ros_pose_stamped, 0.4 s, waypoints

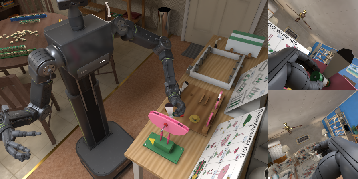R 345 -409 385, 67 70 -24, 73 -58 35, 81, tips 13 -10 103, 18 89 104, 3 90 105, -11 90 102, -24 88 86. L 535 140 222, 23 -97 0, -93 -22 -30, 17, tips 13 -23 104, 20 -51 105, 6 -53 105, -8 -35 47, -18 -35 43. Base. Camera 868 -386 981, -54 47 -70, 69 73 -4
right_pose: {position: {x: 0.3452, y: -0.4092, z: 0.3846}, orientation: {x: -0.654, y: -0.437, z: -0.603, w: 0.135}}
right_gripper: {position: 0.0806}
right_thumb: {thumb_x: 0.0125, thumb_y: -0.0103, thumb_z: 0.1033}
right_index: {index_x: 0.0178, index_y: 0.0890, index_z: 0.1043}
right_middle: {middle_x: 0.0033, middle_y: 0.0896, middle_z: 0.1053}
right_ring: {ring_x: -0.0106, ring_y: 0.0899, ring_z: 0.1022}
right_little: {little_x: -0.0236, little_y: 0.0878, little_z: 0.0858}
left_pose: {position: {x: 0.5350, y: 0.1399, z: 0.2216}, orientation: {x: 0.482, y: -0.520, z: 0.613, w: 0.350}}
left_gripper: {position: 0.0166}
left_thumb: {thumb_x: 0.0126, thumb_y: -0.0227, thumb_z: 0.1044}
left_index: {index_x: 0.0203, index_y: -0.0508, index_z: 0.1051}
left_middle: {middle_x: 0.0058, middle_y: -0.0531, middle_z: 0.1052}
left_ring: {ring_x: -0.0084, ring_y: -0.0354, ring_z: 0.0470}
left_little: {little_x: -0.0183, little_y: -0.0350, little_z: 0.0425}
base: {forward: 0.0000, left: 0.0000, turn_left: 0.000}

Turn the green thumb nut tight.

right_pose: {position: {x: 0.3450, y: -0.4091, z: 0.3846}, orientation: {x: -0.653, y: -0.437, z: -0.603, w: 0.135}}
left_pose: {position: {x: 0.5308, y: 0.1375, z: 0.2204}, orientation: {x: 0.294, y: -0.644, z: 0.692, w: 0.143}}
left_gripper: {position: 0.0017}
left_thumb: {thumb_x: 0.0126, thumb_y: -0.0381, thumb_z: 0.0996}
left_index: {index_x: 0.0190, index_y: -0.0439, index_z: 0.1032}
left_middle: {middle_x: 0.0049, middle_y: -0.0457, middle_z: 0.1022}
left_ring: {ring_x: -0.0086, ring_y: -0.0357, ring_z: 0.0473}
left_little: {little_x: -0.0178, little_y: -0.0346, little_z: 0.0427}
